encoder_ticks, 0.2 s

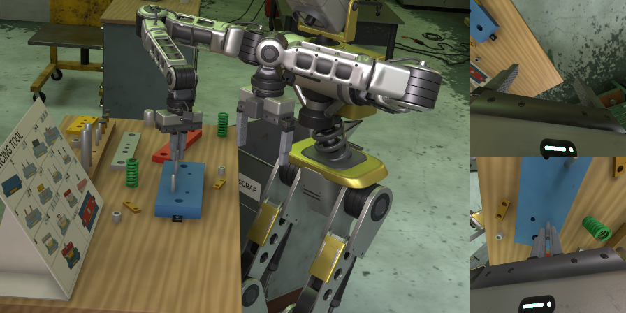R joints 103 58 -114 131 -94 76 -4, 327 -206 84, 1 0 -100, 97 -23 1, 9. L joints 115 43 -97 96 -71 98 -127, 445 195 265, 0 0 -100, 0 100 0, 110. Torso joints 379. Base. Camera 1494 1148 833, -66 -65 -38, -72 69 7
3218,2708,753,3539,981,2911,1999,9,3351,2538,946,3140,1239,3164,606,110,379,0,0,2048

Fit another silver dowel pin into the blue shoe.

3194,2708,740,3531,954,2892,1998,0,3351,2534,946,3135,1239,3165,605,110,378,0,0,2048
